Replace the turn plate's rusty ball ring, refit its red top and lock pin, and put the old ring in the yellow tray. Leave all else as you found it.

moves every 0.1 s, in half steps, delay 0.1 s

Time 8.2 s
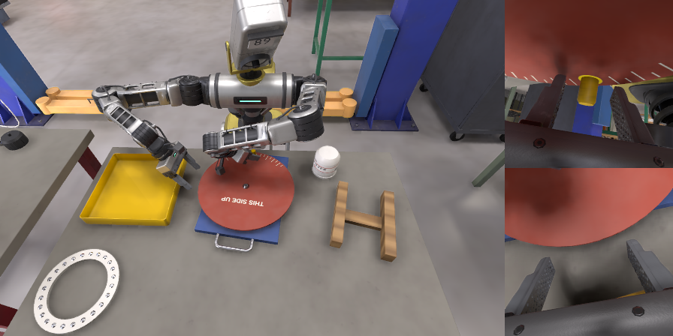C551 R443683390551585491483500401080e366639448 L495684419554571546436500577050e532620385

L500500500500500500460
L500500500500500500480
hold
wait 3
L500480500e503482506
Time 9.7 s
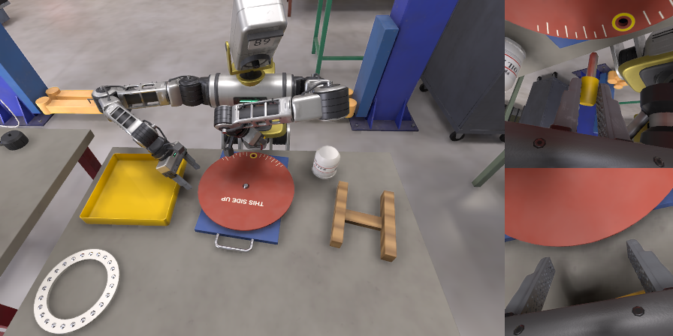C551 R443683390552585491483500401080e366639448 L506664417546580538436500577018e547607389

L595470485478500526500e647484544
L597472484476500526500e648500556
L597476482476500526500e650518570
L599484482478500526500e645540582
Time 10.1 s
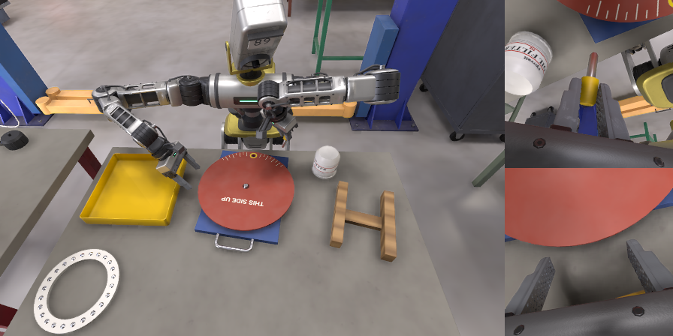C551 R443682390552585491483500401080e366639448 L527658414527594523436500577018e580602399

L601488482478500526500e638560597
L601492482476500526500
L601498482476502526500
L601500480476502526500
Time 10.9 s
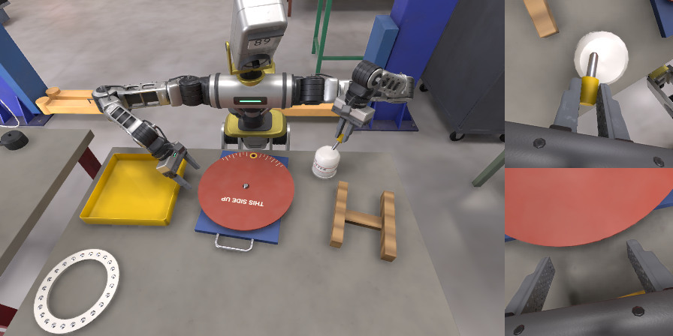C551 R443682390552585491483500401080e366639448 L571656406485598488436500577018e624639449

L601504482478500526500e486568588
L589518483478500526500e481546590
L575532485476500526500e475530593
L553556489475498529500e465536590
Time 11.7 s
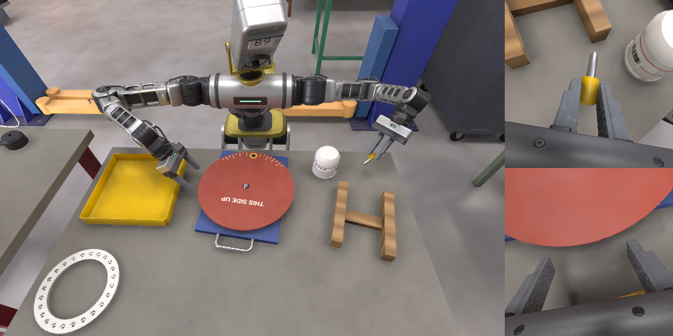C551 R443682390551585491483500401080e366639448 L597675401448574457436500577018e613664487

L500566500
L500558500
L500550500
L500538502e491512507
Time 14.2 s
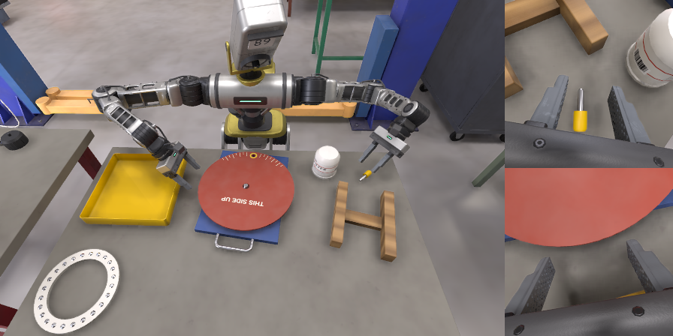C551 R443683390551585491483500401080e366639448 L590677393442574466451502587045e618661479

L430502426501518494500
L425502435500520496500
L417502450501524494500
L412502466501528492500
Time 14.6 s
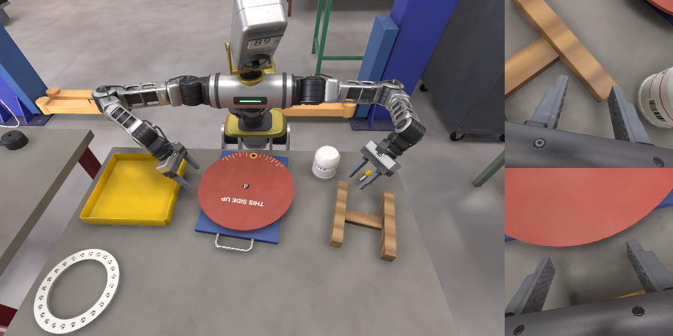C551 R443683390551585491483500401080e366639448 L575677376441577476465502594045e624649459

L408502483501532492500
L405502495501534492500
L402500504501534492500
L403502512501534492500e470450419
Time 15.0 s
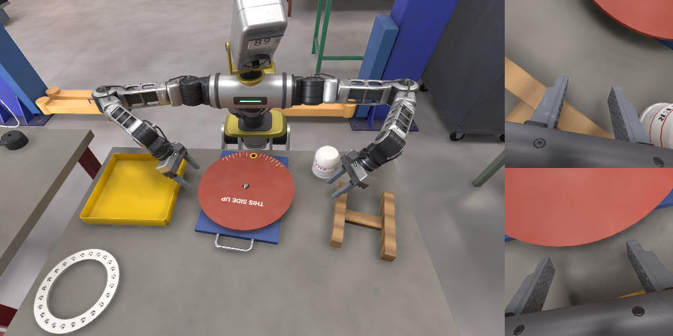C551 R443683390551585491483500401080e366639448 L555678372442581491488502599045e623637439

L409508513501532492500
L429514509501528494500
L460524506502520496500
L488524503500512498500
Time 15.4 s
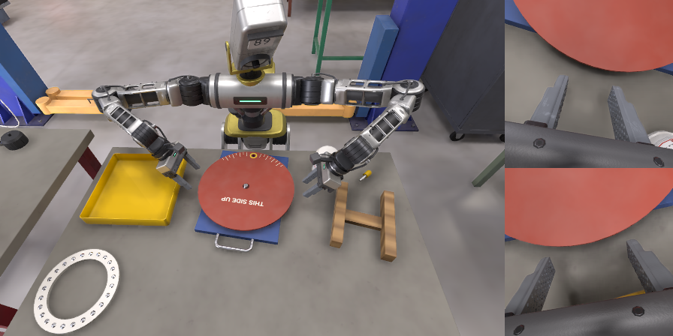C551 R443683390551585491483500401080e366639448 L535680374447585506513501599045e615627422

L498514502
hold
hold
hold
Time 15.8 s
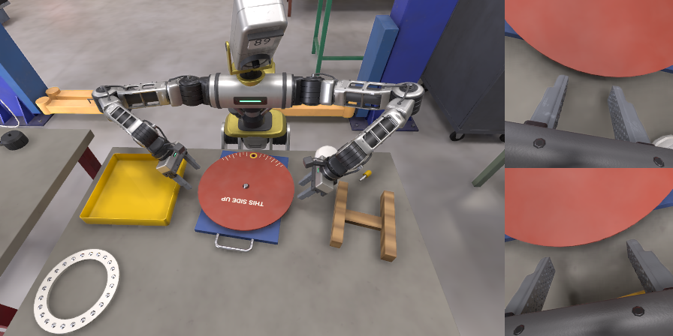C551 R443683390551585491483500401080e366639448 L534683374448585509518500598045e614627419

R502516502 L498516500500500500535
R504534504500502500500 L494532501
R508542503 L490540503
R512540503 L486538503e490502485
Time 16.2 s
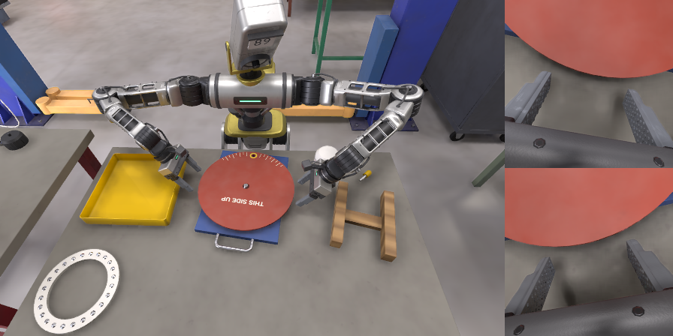C551 R444687391551585491482500402080e366639448 L533687374448585509518500598080e614628418

R516528500 L480528504
R520514498 L478514504
R522506496 L478506504
R520504496 L480502502
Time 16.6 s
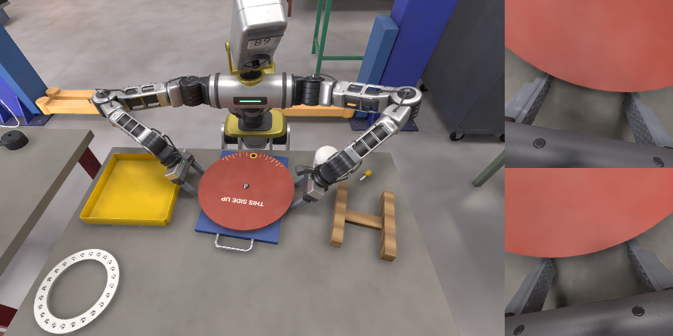C551 R448693390551585491482500402080e366640445 L528693375448585509518500598080e612629415

R512502497 L488502503
R508500499
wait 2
R508484499 L492484501
R508466499 L492466501
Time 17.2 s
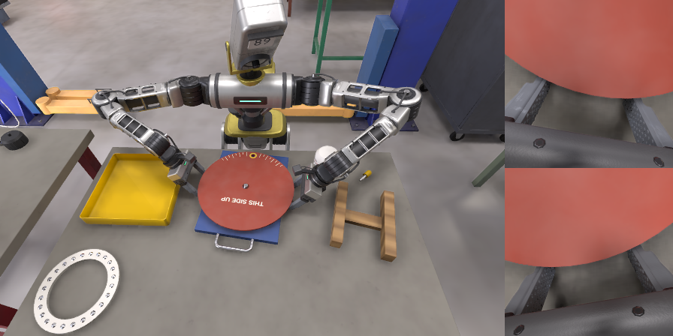C551 R449693390551586490482500402080e367640442 L527693376449585509518501598080e611628414

R508442499 L492442501500500502500
R510430499 L494430501
R523434486 L505432493498498502500e503478514
R537442472498496496500 L522440482498496504500e508484519
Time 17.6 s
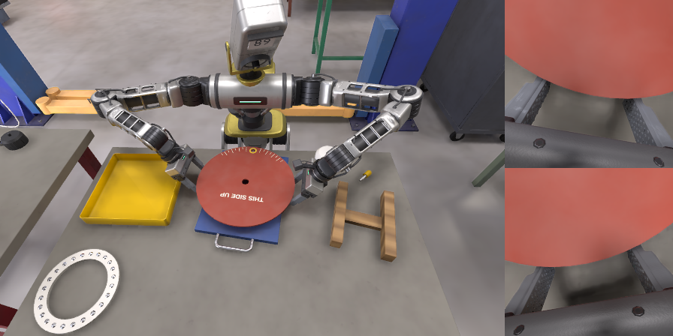C551 R449685390550586491482501402080e367639442 L528685376450586510519499598080e611626415

R558458454498494496500 L541458470500494504500e512500519
R572476439498492496500e543476405 L558476460498492504500e514508521
R582486432496490496500e553478402 L566488457498490504500e514510521
R584486432496492496500e561484408 L568486455498490504500e512510515
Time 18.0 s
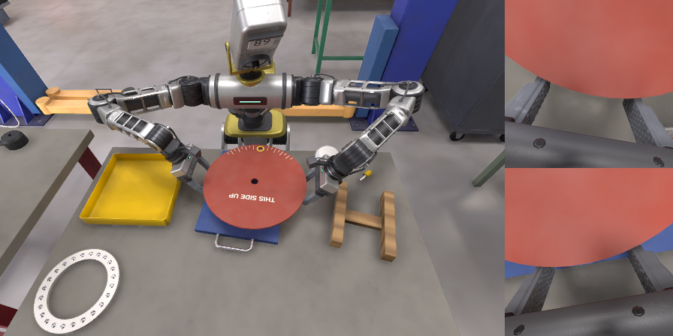C551 R459678381550586494485501401080e373635427 L538678369450586508515499599080e613626419

R584486432496492496500e566488413 L568486455498490504500e507508511
R584484432495490494500e571492421 L568486455498490504500e505506508
R584484432497490494500 L568486455498490504500e502504502
R584482434495492494500 L568484455498492502500e497502494
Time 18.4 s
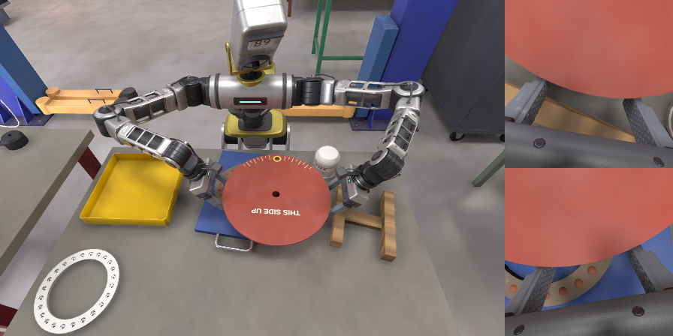C551 R475679366550586497492501400080e387633408 L555679359449586505509499600080e615628421

R586484435496492496500 L568484455498492502500e495500492
R586482437496492496500 L568484459496490504500e497502494
R593480445495492494500 L573484467496490504500e497498494
R598480454497492494500 L578484476498490502500
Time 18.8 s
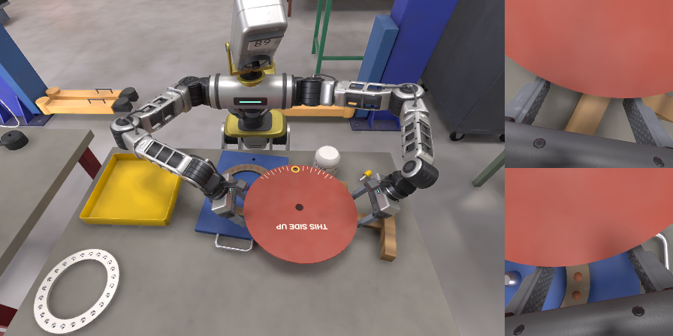C551 R491679351550587500498501400080e406633394 L572679350449586502502499600080e615629420

R601482464497490494500 L581484486498490502500
R602482474495492494500 L582484494496490504500
R603480486495492494500 L583482504496490504500
R604478494497492494500 L584482512498490504500
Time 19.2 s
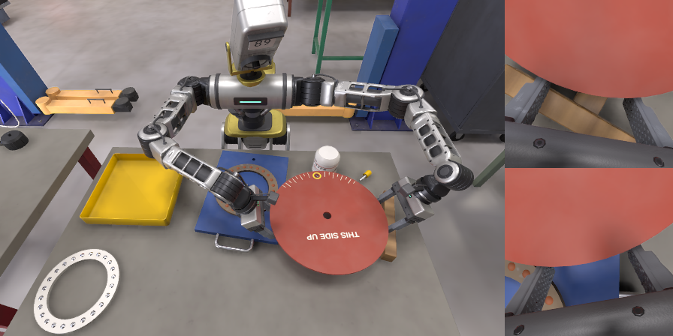C551 R511679343550587504505501400080e428634387 L591679347449586499496499600080e615630420

R604480498497492494500 L582484516498492504500
R600486500497492494500 L578488516498492502500e501498506
R578502500497494494500 L557504512498494502500
R553520503 L533520505496496504500
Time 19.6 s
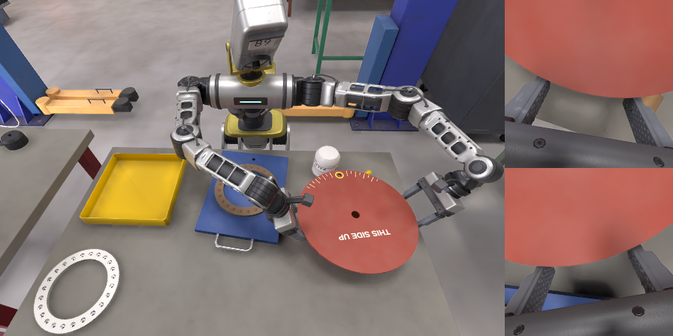C551 R531679341550586507511501401080e452636387 L611679350449586496489499599080e616631421

R528530501497498494500 L508528501
R516526502 L496526498
R509516505 L490518499498500502500
R509508505 L488508499
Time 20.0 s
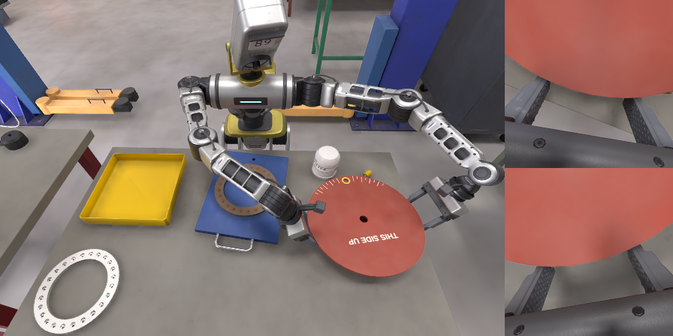C551 R537688341550586507513501401080e459641389 L617688351449586494488499599080e616635421

R509504505 L488502497
R509502505 L490502497
L490502497
R508502503
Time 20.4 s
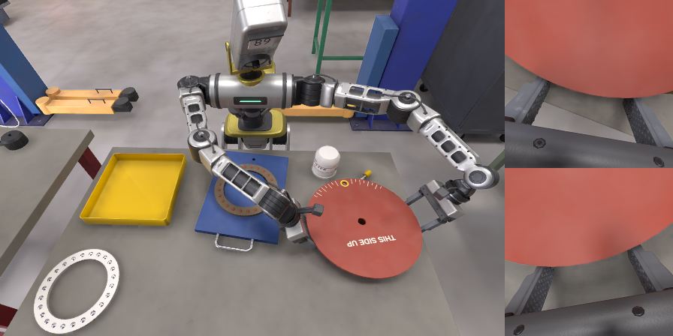C551 R537691341551586506512500401080e459643389 L617691351449586494488500599080e616636420

hold
R508500503
R504498504 L494500497
R490496501 L502500498
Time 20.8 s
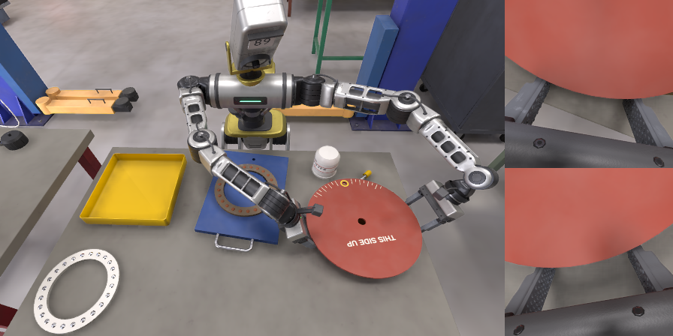C551 R538691341552585506512500401080e459643389 L617691351449586493487500599080e616636420

R474488499 L510500499
R469464495500500502500 L516498502
R478444500500502504500 L516498502
R478442520497504510500
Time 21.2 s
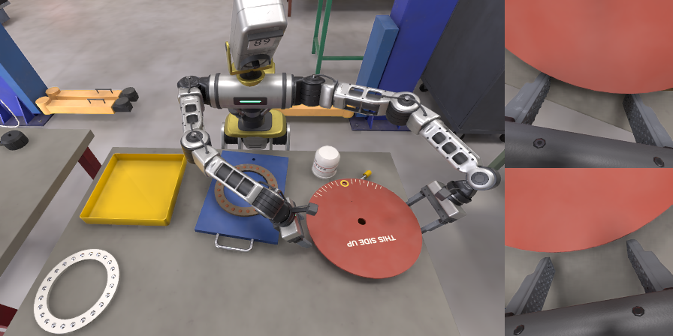C551 R533688340551586506513500401080e454641388 L618691351448585494488500599080e615636419

R468454543496506517500
R456476567496506518500 L500498500
R446494582496508518500e420446506
R441502590496508518500
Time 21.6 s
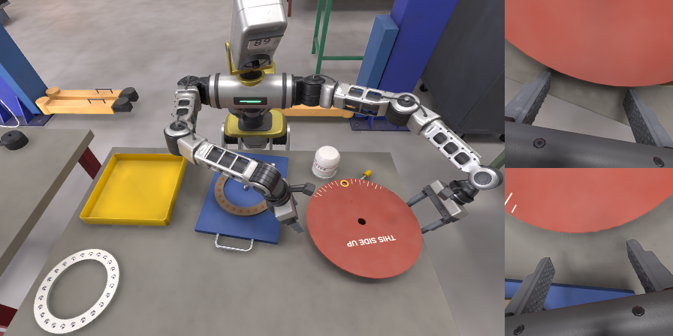C551 R527678349542591502509498400080e442631387 L620691351448585493488500599080e615637418

R441502592498506520500
R443502590498506520500
R443502590496506520500
R443502590496506520500
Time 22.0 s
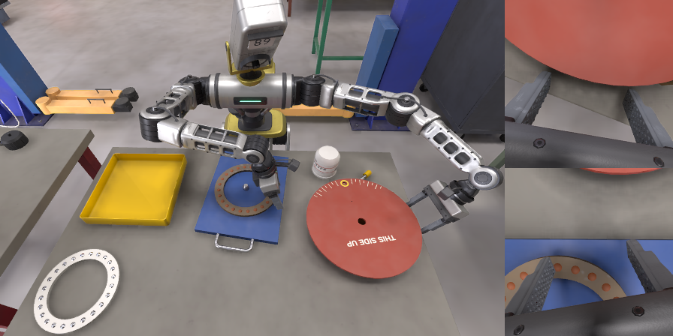C551 R514679369529596496503495400080e429620390 L620691351448585493488500599080e615637418

R441502590496508520500
R441502590496508520500
R443500590498506520500
R446500586498506518500
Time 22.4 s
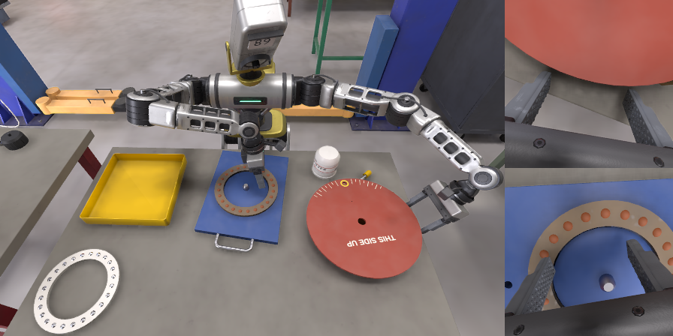C551 R501679389514599491498491400080e422610395 L620691351448585493488500599080e615637418

R451502577498506518500e502460522
R465508554497504514500
R481512530499502510500
R493510513 L500500500
